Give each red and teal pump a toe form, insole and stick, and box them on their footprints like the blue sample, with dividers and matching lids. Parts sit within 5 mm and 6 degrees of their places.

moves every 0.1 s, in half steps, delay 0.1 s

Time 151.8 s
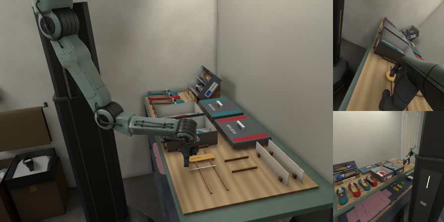C525 R514680501501600500507500600029t522523629i522589630m508553590r486549580e436615500

R537526559500458502500
R524526541502470502500
R516520524502484500500
R506510511500492498500
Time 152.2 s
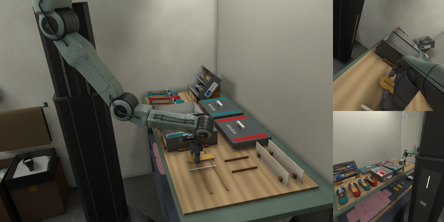C525 R519685511499600500484500599029t522523629i522589630m508553590r486549580e448608501

R503502504500498498500
hold
hold
R500504502504500501500
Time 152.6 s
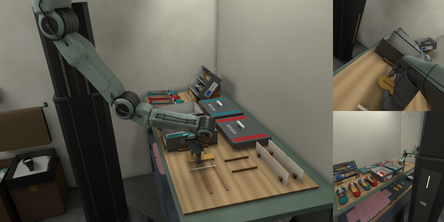C525 R520686512500600500482500598029t522523629i522589630m508553590r486549580e450607502

R501510504507500503500
R500512502
R500514500502502500500
hold
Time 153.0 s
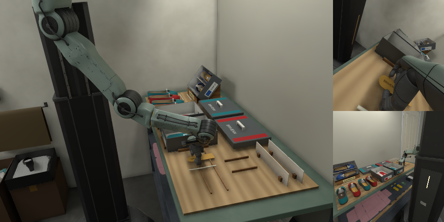C525 R520688512499600503482497598029t522523629i522589630m508553590r486549580e452605501

R498502500500500500500
R498502500
hold
Rt500501501i500498500
R500502500498500500500t500505500i500495500
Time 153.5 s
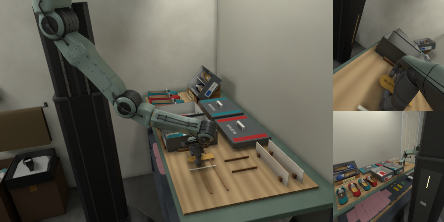C525 R520689512499600503482497598028t522524628i522589630m508553590r486549580e452605501

hold
R500502502498500500500t500505500i500495500
Ri500495500
R500502500t500500501
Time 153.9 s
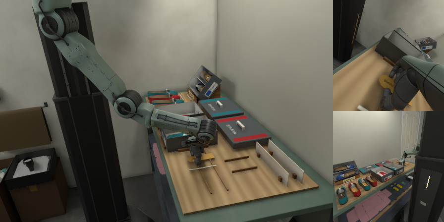C525 R520689512499600501483498598021t522528628i523584630m508553590r486549580e452605501

Rt500499499i500499499m500500499r500500499
Rt500500499i500499499m500500496r500500497
Rt501502499i501497499r500500496
Ri500497500m500500496
Rm500500497r500501497
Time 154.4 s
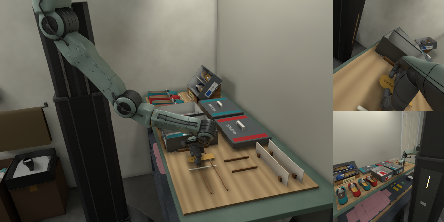C525 R520689512499600501482498598022t522528628i523584630m508553586r487549577e452605501

hold
hold
R498486502
R499466508500502500500
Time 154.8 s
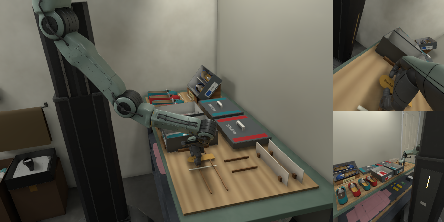C525 R520689512499600501482498598021t523528628i523584630m508553583r486550574e452605501

R503440522499506504500
R503420536499510508500
R507412556500518512500
R507412574498522516500
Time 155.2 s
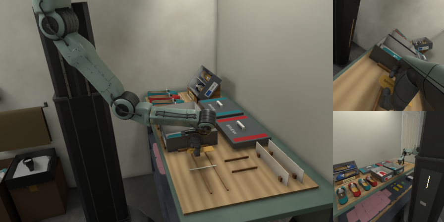C525 R520674518495600501489499599021t523528628i522584631m508553583r486550574e448609505

R509422586499526520500
R510432594501528522500
R511446597504530524500
R511460599504530524500
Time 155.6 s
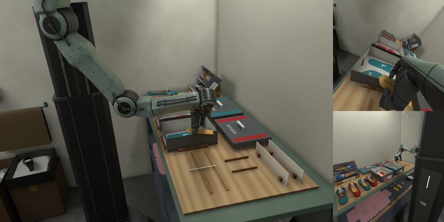C525 R522658538481598503509499600021t523528628i522584631m508553583r486550574e450608512

R511472595505530521500
R509482586507526517500
R505492562506520513500
R504498538503512508500
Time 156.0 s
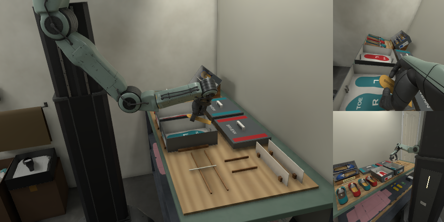C525 R523652558467594511529499596021t523528628i522584631m508553583r486550574e453606518

R502500516503506504500t499501500m500500499r500500499
hold
hold
hold
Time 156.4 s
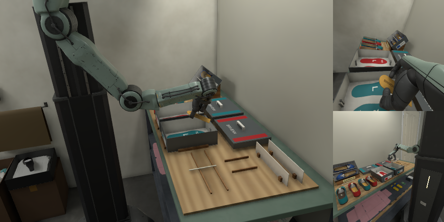C525 R524652561465593513533499594021t522528629i523583631m508553583r486550573e453606518

hold
B498500500
B492500498
B483500496
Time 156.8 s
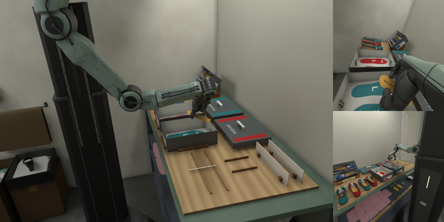C525 R524652561465593514533499594021t522528629i523583631m508553582r486550573e453606518

B474500493
B466500491
B459500490
B452501488
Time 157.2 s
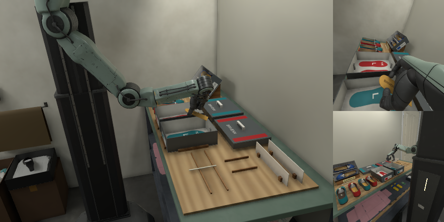C525 R521652573465593515535499594021t522528629i523583631m508553582r486550573e449606532

B447501487
B443501487
B441501488
B440501486
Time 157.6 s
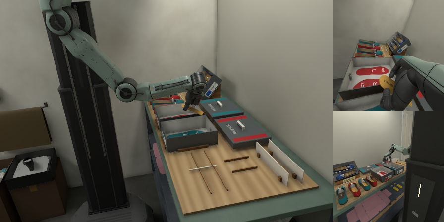C525 R517652589466593516539499592021t522528629i523583631m508553582r486550573e444606547

B439501487
B441501487
B443501487
B448501488
